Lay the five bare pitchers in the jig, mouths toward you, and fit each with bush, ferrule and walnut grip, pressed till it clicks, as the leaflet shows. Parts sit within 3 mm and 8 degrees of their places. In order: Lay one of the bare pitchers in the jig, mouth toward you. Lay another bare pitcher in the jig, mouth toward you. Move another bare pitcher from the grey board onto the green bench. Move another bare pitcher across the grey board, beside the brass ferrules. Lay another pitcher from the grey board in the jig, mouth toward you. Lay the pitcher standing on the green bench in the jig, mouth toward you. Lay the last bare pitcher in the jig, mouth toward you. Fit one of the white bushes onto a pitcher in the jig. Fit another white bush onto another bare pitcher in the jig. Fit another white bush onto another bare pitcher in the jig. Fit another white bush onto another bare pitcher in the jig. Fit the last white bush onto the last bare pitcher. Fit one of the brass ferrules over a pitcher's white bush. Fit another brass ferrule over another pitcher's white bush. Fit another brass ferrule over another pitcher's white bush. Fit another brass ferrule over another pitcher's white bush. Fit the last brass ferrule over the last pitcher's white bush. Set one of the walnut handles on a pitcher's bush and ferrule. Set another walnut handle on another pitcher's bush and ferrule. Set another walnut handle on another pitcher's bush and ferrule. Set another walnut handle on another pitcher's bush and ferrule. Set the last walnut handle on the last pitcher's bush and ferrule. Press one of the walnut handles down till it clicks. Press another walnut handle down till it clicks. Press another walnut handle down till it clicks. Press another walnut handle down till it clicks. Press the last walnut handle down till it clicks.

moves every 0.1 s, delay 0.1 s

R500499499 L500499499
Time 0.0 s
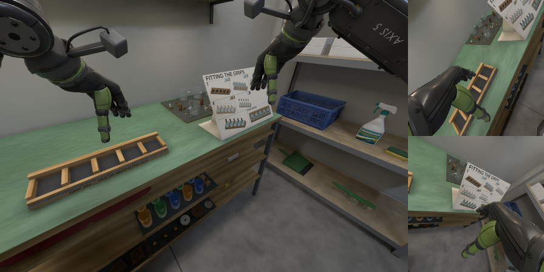C534 R540533353500600500493500600096t515488623i521606624m504606625r487607622l472604602e599523293 L448546331500600499507499400096t515512623i521394624m504394625r487393622l472396602e388528274 E496534

R500498499 L500498499
R500494499e500495500 L500494499e500495500
R500488499e500489500 L500488499e500489500
R500483499e500484500 L500484499e500484500
R500480499e500481500 L501480499e500481500
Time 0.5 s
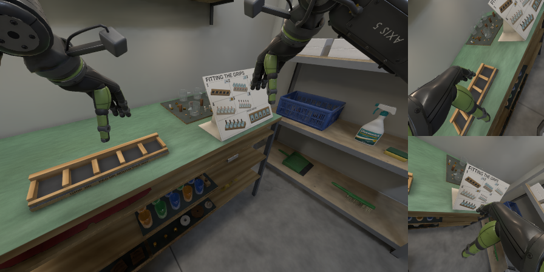C534 R540533353500600500493500600096t515488623i521606624m504606625r487607622l472604602e599522293 L448546331500600499507499400096t515512623i521394624m504394625r487393622l472396602e388527274 E496534

R500476499e499479500 L501476499e501479501
R500474498e498478500 L500474499e501478501
R500476498e499479500 L500477498e500479500
R500477499e500479500 L500477498e500479500
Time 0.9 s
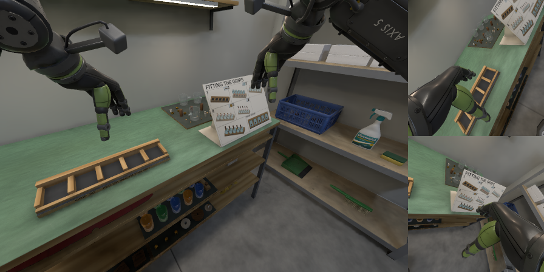C534 R540532352500600500493500600096t515488623i521606624m504606625r487607622l472604602e599521293 L448545331500600499507499400096t515512623i521394624m504394625r487393622l472396602e388527274 E496534

R501478499e500479500 L500477499e500479500
R501479499e500480500 L500478500e500479500
R500480499e500481500 L500480499e500481500
R500481499e500481500 L500481499e500482500
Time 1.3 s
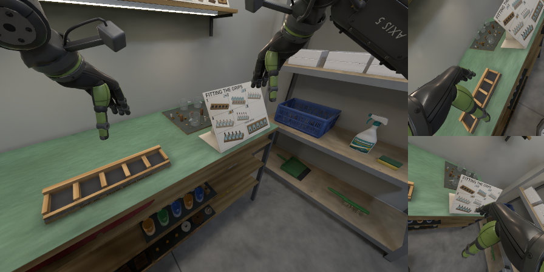C534 R540532353500600500493500600096t515488623i521606624m504606625r487607622l472604602e599521293 L448544331500600499507499400096t515512623i521394624m504394625r487393622l472396602e388526274 E496534

R500481499e500482500 L500481499e500482500
R500481499e500482500 L500481499e500482500
R500481498e500482500 L500481498e500482500
R500481498e500482500 L500481498e500482500
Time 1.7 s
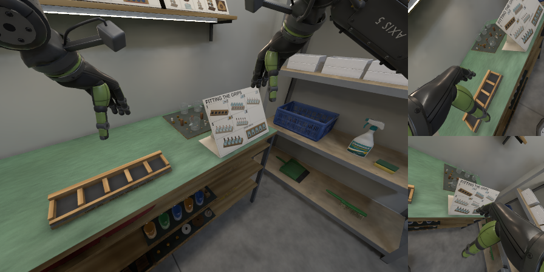C534 R540532353500600500493500600096t515488623i521606624m504606625r487607622l472604602e599521293 L448544331500600499507499400096t515512623i521394624m504394625r487393622l472396602e388526274 E496534

R501479499e500482501 L500480499e500481501
R501478499e500480501 L501479499e500480501
R500479499e500479500 L501479499e500479500
R500479499e500480500 L500478499e500480500
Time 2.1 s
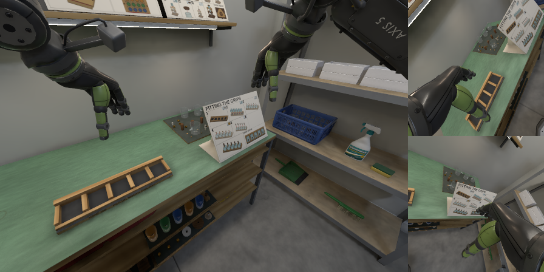C534 R540532352500600500493500600096t515488623i521606624m504606625r487607622l472604602e599521293 L448545331500600499507499400096t515512623i521394624m504394625r487393622l472396602e388526274 E496534

R500479498e500480500 L500479498e500481500
R500480498e500481500 L500480498e500481500
R500480499e500481501 L500480499e500481500
R500479499e500481501 L500479499e500480501
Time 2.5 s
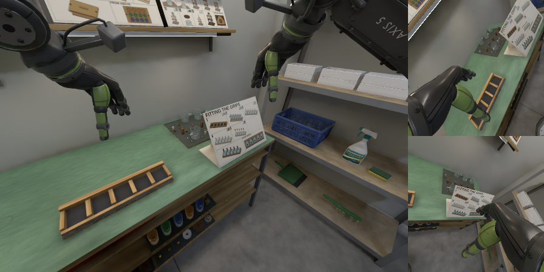C534 R540532352500600500493500600096t515488623i521606624m504606625r487607622l472604602e599521293 L448544330500600499507499400096t515512623i521394624m504394625r487393622l472396602e388526273 E496534

R500481499e501481500 L500481499e500480500
R500485499e502483500 L500485499e499483500
R501489498e502488500 L501489498e499488500
hold
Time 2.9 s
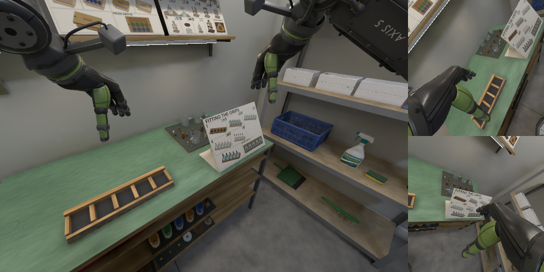C534 R540533352500600500493500600096t515488623i521606624m504606625r487607622l472604602e599522293 L448546330500600499507499400096t515512623i521394624m504394625r487393622l472396602e388528273 E496534

hold
hold
L500498499
hold
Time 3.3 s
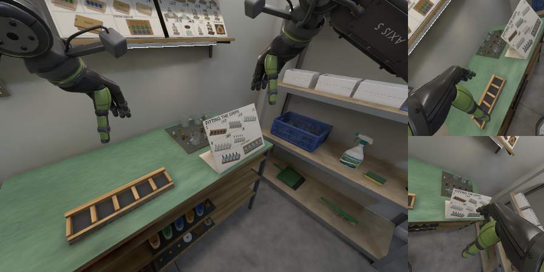C534 R540533352500600500493500600096t515488623i521606624m504606625r487607622l472604602e600523293 L448546330500600499507499400096t515512623i521394624m504394625r487393622l472396602e388528273 E496534

hold
B502500498
B507499495
R500499500 B513498491
B519496487
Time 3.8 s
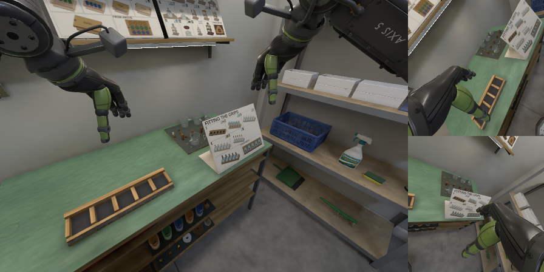C534 R540533353500600500493500600096t515488623i521606624m504606625r487607622l472604602e600523294 L448546331500600500507500400096t515512623i521394624m504394625r487393622l472396602e388528276 E496534

B524495482
B529494478
B535494475
B539493472
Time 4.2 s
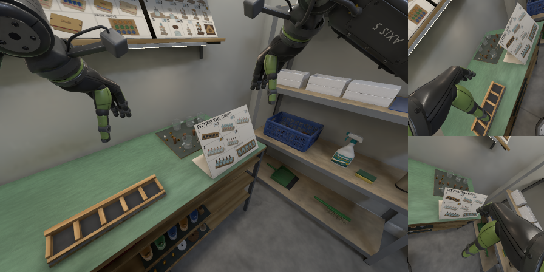C534 R540533353500600500493500600096t515488623i521606624m504606625r487607622l472604602e600523295 L448546331500600499507499400096t515512623i521394624m504394625r487393622l472396602e389528277 E496534

B542492469
B546491466
B550490464
B552489462
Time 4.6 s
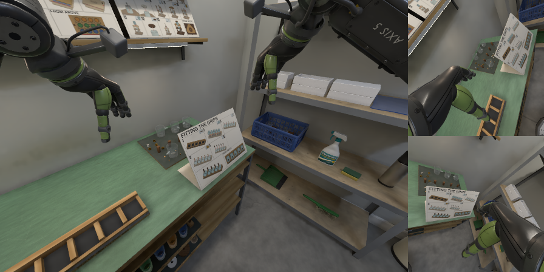C534 R540533353500600500493500600096t515488623i521606624m504606625r487607622l472604602e601523295 L448546331500600499507499400096t515512623i521394624m504394625r487393622l472396602e389528279 E496534

B554489460
B555489459
B556488459
B557488459
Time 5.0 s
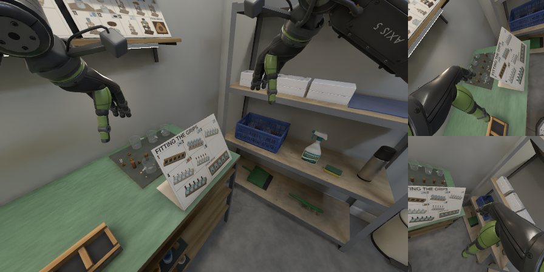C534 R540533352500600500493501600096t515488623i521606624m504606625r487607622l472604602e601523294 L448546330500600499507499400096t515512623i521394624m504394625r487393622l472396602e389528278 E496534

B557488459
B555489459
B553489461
B552490462
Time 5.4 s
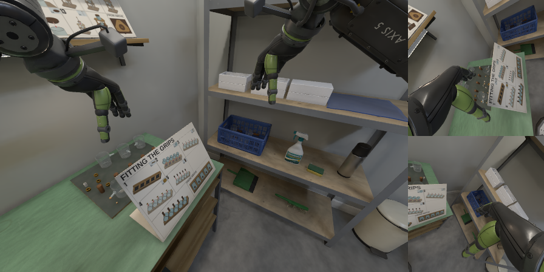C534 R540533352500600499493501600096t515488623i521606624m504606625r487607622l472604602e601523294 L448546330500600499507499400096t515512623i521394624m504394625r487393622l472396602e389528277 E496534

B549490464
B546491466
B542492470
B538493472
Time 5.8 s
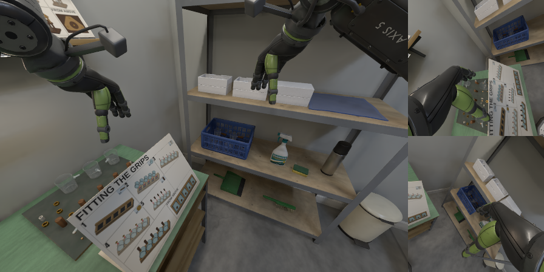C534 R540533352500600499493501600096t515488623i521606624m504606625r487607622l472604602e601522293 L448546330500600499507499400096t515512623i521394624m504394625r487393622l472396602e388528276 E496534

B533493475
B528494479
B523496484
B518497487
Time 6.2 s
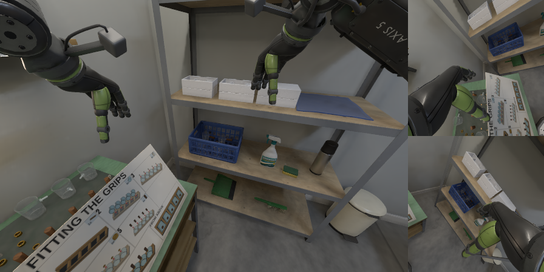C534 R540533352500600499493501600096t515488623i521606624m504606625r487607622l472604602e600522292 L448546330500600499507499400096t515512623i521394624m504394625r487393622l472396602e388528274 E496534

B512498491
B506499495
hold
hold
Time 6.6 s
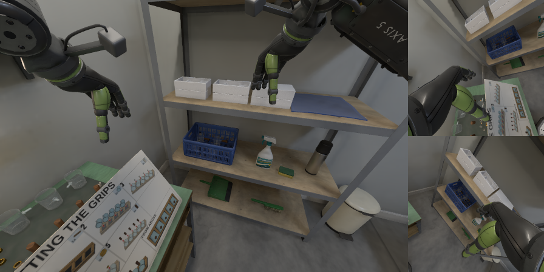C534 R540533352500600499493501600096t515488623i521606624m504606625r487607622l472604602e600522291 L448546330500600499507499400096t515512623i521394624m504394625r487393622l472396602e388528272 E496534

hold
hold
hold
hold
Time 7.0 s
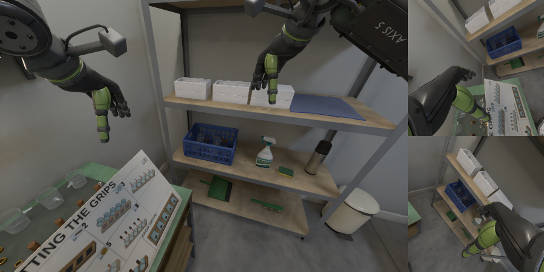C534 R540533352500600500493500600096t515488623i521606624m504606625r487607622l472604602e599523293 L448546330500600499507499400096t515512623i521394624m504394625r487393622l472396602e388528274 E496534

hold
hold
hold
hold
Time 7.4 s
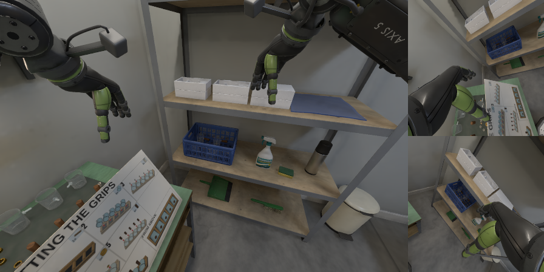C534 R540533352500600500493500600096t515488623i521606624m504606625r487607622l472604602e599523293 L448546330500600499507499400096t515512623i521394624m504394625r487393622l472396602e388528273 E496534

E507501
E527505
E557510
E590516
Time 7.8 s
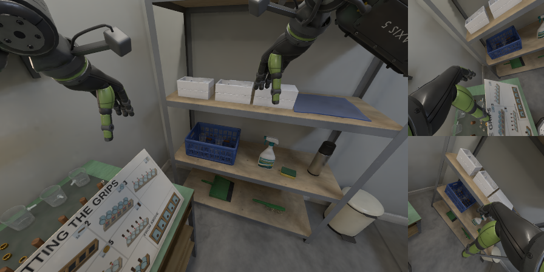C534 R548533350500600500499500600096t515488623i521606624m504606625r487607622l472604602e603522286 L455546334500600499500499400096t515512623i521394624m504394625r487393622l472396602e391528280 E500534

E618521
E638524
E647526
E644525
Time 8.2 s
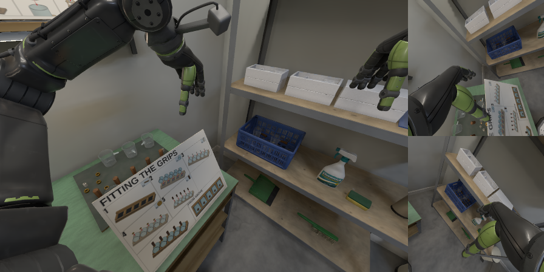C540 R601531312500600499548500588096t515488623i521606624m504606625r487607622l472604602e618520230 L512544344500600499451499413096t515512623i521394624m504394625r487393622l472396602e430526329 E529540

E629523
E605519
E572513
hold
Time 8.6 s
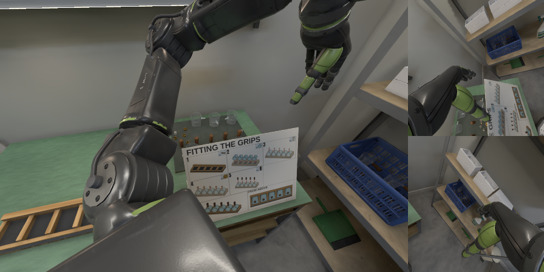C545 R630529249500600500587500550096t515488623i521606624m504606625r487607622l472604602e601518170 L570542323499600500413499451096t515512623i521394624m504394625r487393622l472396602e492524352 E561545

hold
hold
hold
hold
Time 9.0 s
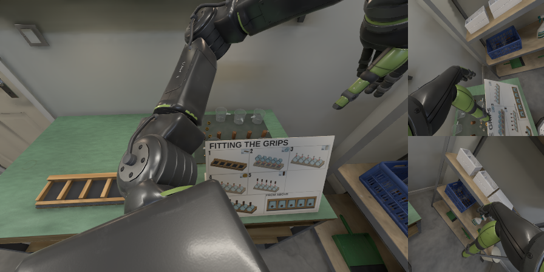C546 R631529238500600500591500542096t515488623i521606624m504606625r487607622l472604602e596518161 L578542316499600500409499459096t515512623i521394624m504394625r487393622l472396602e504524353 E566546

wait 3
Li501500500r500507501l500501500
Li502500500m501500500r500533498l502518507
Lm502500500r502561474l505549500
Li502500500r502554453l507562474
Lr504529452l505543455
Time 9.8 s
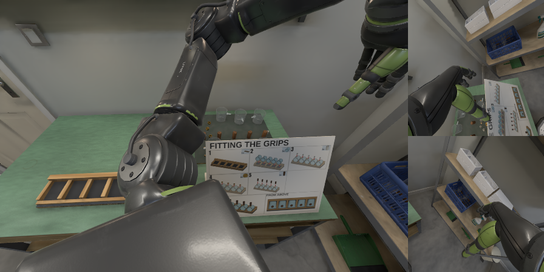C546 R631529238500600500591500542096t515488623i521606624m504606625r487607622l472604602e596518161 L578542316499600500409499459096t515512623i523395624m505394625r486445608l474433608e504524353 E566546

Lr502507474l503514462
Lr500501492l501500481
Lr500500495l501500493
L497502503500499500500t500490501i500508501m500511500l501500496
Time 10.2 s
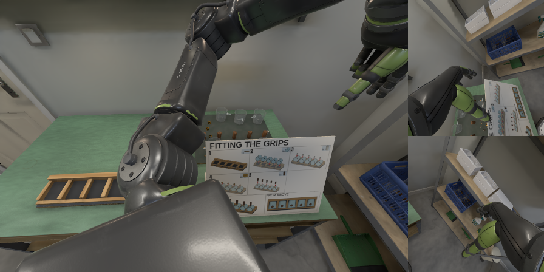C546 R631529238500600500591500542096t515488623i521606624m504606625r487607622l472604602e596518161 L578542316499600500409499459096t515512623i524395624m506394625r490460570l479461562e504524353 E566546

L494508511501497501500t500488501m500512500l500500498
L490515522502494503500t500493501i500507501m500505500
L485522533503491504500i500501500m501500500r500500499
L482526541503489504500t500493501i500504500m500504500r500500498l500500499
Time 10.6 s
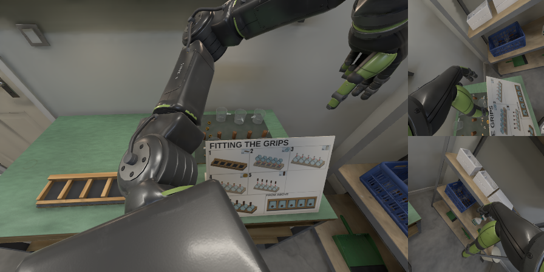C546 R631529238500600500591500542096t515488623i521606624m504606625r487607622l472604602e595518161 L575547323496600502412497453084t515502624i524403626m506403625r490460567l479461560e498528356 E566546

L481528544503488505500t500498500i500502500m500503500r500500499l501500500
L481530544504488505500t500490501i500504501m500505500r500500499l500500499
L481530544504488505500t500502499i500500499m500499500r500500501l500500501e477515506
L481529544504487505500i500500499m500499500
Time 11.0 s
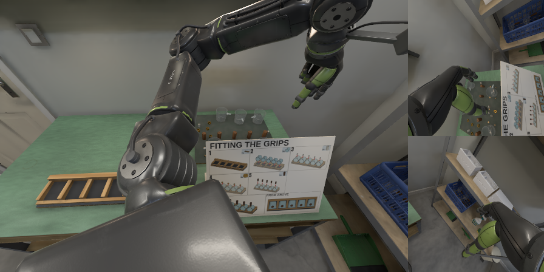C546 R631529238500600500591500542096t515488623i521606624m504606625r487607622l472604602e596518161 L567560343488599505422494438074t515496625i524407626m506407625r490460565l479461559e488536359 E566546

L481529544504487505500
L481530543504488505500i500499500
L481530543504488505500t500501500
L481529544504488505500
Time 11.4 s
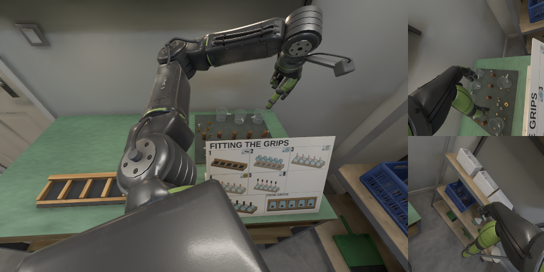C546 R631529238500600500591500542096t515488623i521606624m504606625r487607622l472604602e596518161 L558574363479598507436492424080t515500624i524406625m506406625r490460566l479461560e479543361 E566546

L481529544504488505500
L481529544504488505500
L482530544504488505500e494506500
L482530544504488505500
